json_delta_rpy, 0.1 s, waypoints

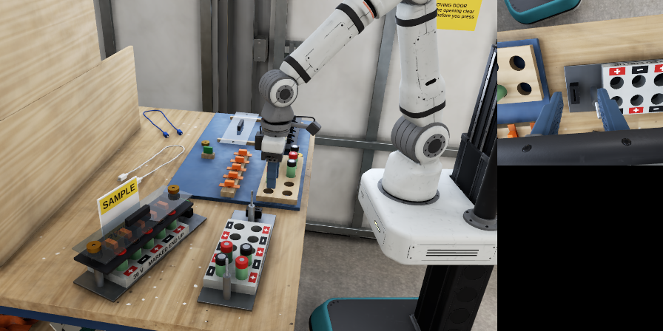R 452 124 134, 0 0 -100, 21 98 0, 42. Camera 550 1066 667, -4 -88 -47, -100 3 2

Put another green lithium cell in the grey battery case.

{"arm": {"position": {"x": -24.5, "y": -76.4, "z": -0.1}, "rotation": {"roll": -0.2, "pitch": 0.1, "yaw": -0.6}}}
